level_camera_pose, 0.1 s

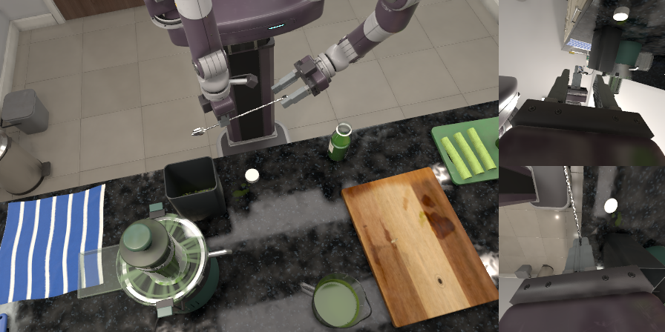R -126 814 558, 0 100 -1, 41 -1 -91, 3. L 33 807 628, -85 33 -40, 42 -1 -91, 46. Camera 1006, -6 89 46, 100 7 0
R469704390500600499541499409003 L508702407415533460542499409046

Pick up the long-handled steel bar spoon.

R469704390500600499541499409000 L507702406415533460542499409046
